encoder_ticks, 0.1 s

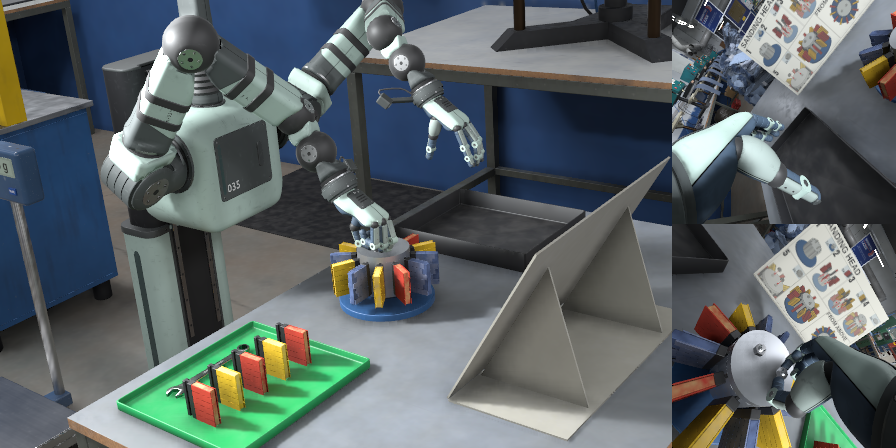R joints 148 1 46 122 42 3 21, 457 -38 102, 0 0 -100, 100 1 0, 5, tips 14 27 90, 15 52 91, 5 37 62, -8 34 55. L joints 158 53 49 129 66 -4 -21, 441 242 184, 0 1 -100, -100 4 0, 81, tips 13 10 103, 18 -89 104, 3 -89 105, -11 -90 102. Torso joints 597. Base. Camera 1416 -1276 784, -60 71 -37, 79 61 -9
3734,2063,2567,3440,2527,2080,2287,5,14,27,90,15,52,91,5,37,62,-8,34,55,3841,2646,2604,3516,2797,1998,1806,81,13,10,103,18,-89,104,3,-89,105,-11,-90,102,597,0,0,2048

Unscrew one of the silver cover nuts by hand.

3703,2209,2526,3455,2370,2114,1892,0,15,31,88,16,47,89,5,37,60,-8,34,53,3842,2647,2604,3516,2797,1998,1805,81,13,10,103,18,-89,104,3,-89,105,-11,-90,102,597,0,0,2048
